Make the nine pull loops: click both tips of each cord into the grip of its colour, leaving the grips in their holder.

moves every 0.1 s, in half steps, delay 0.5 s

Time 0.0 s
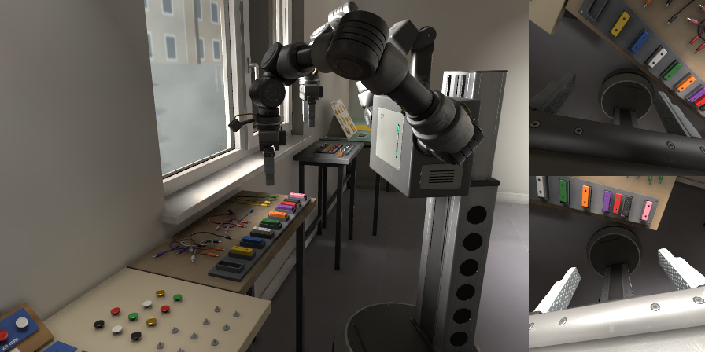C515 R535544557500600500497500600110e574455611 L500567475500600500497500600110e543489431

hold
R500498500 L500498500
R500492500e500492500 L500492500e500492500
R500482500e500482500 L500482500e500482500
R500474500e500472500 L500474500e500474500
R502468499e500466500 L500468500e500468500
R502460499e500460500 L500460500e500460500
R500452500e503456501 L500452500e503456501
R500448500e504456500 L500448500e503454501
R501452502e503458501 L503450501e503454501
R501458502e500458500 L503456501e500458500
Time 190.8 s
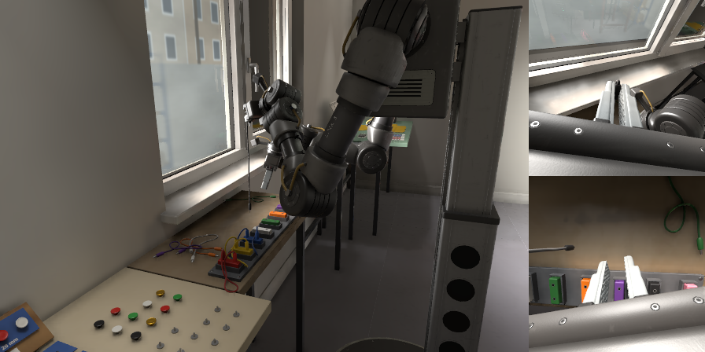C515 R496600560469595504516501599022e587572550 L485536541452536580586499551008e521567439

L500514500497496499500e527510505
L499526498493494499500e525510506
L496532497490494498500e512504501
L492536493490494498500e501500497
L486536489491494495500
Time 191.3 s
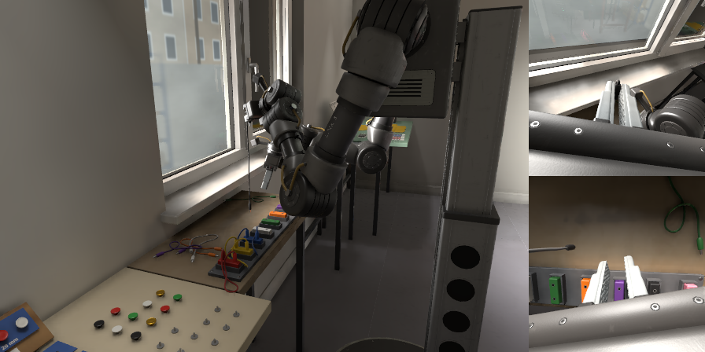C515 R496600560469595504516501599022e587572550 L485536541452536580586499552008e522567439

L481534482490492493500
L476528478489492492500
L473530475488492493500
L472534473488490493500
L468536473487490491500
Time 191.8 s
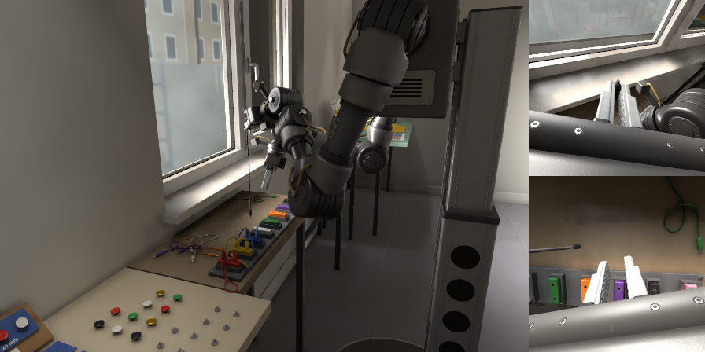C515 R496600560469595504516501599022e587572550 L484544540449542575583501555008e526569439

L467540471486492489500
R502500499502494499500 L471548471486492489500
R502500499504488500500 L471552471485488492500
R500500496506480499500 L470558470485488492500
R499502494508472498500 L470562468485488492500
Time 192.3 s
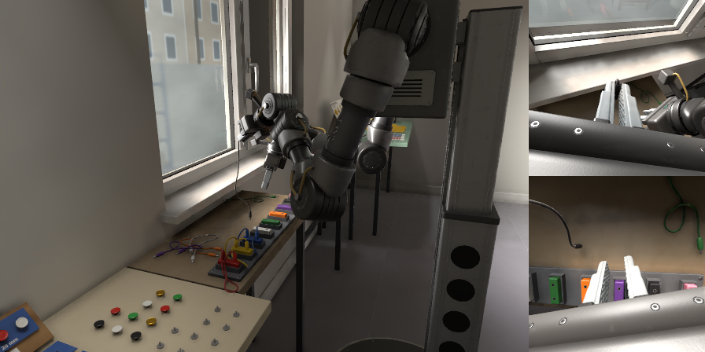C515 R496600560469595504516501599022e587572550 L477552534447553566579502562008e528569439

R501502493510468498500 L478560473488492488500
R505500497511468499500 L480552476489494490500
R504500498508472498500 L490538487494496492500
R503500496506478499500 L491518491496498497500
L495508494
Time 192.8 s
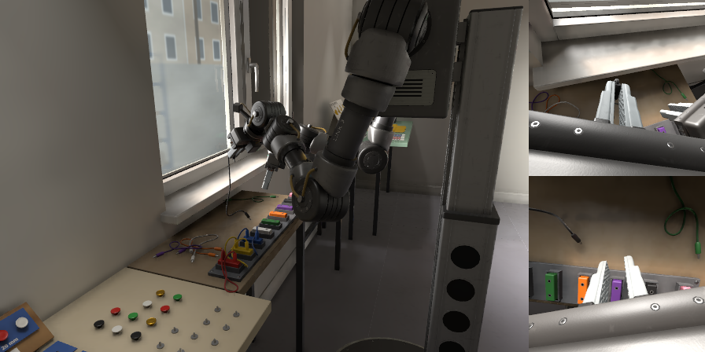C515 R496600559469595504504497600022e587572549 L469567526447566553573503568008e527570437

hold
R501500502500500500500
hold
hold
R499500498 L500500500
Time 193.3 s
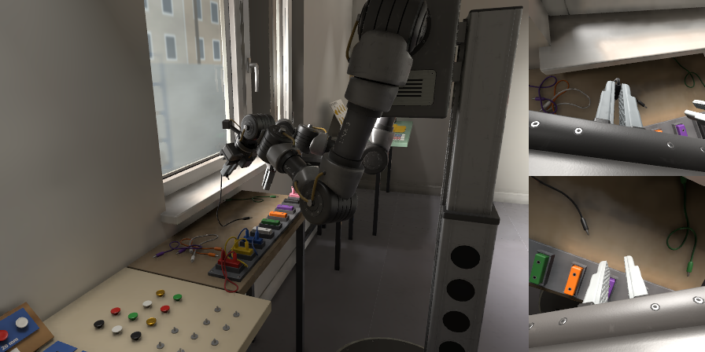C515 R497600558469595503480490597022e587572548 L465577522450573546570503571008e533571439

hold
hold
hold
B500500503
B500500516
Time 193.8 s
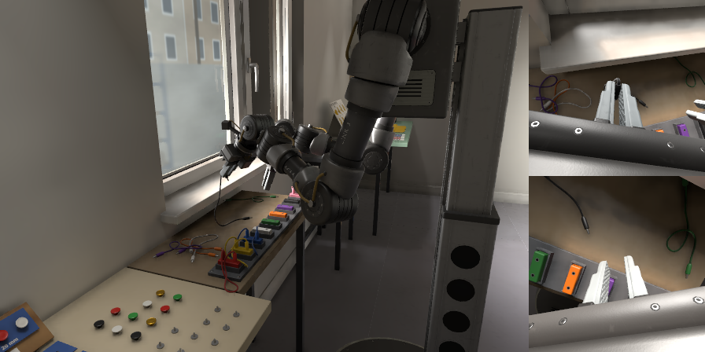C515 R497601558469595504479490597022e587572548 L465577522450573547570503571008e533571439

B500500534
R498500496 L498500496 B500500548
B500500551
L501500497 B500500544
L502500499500498500500 B500500529
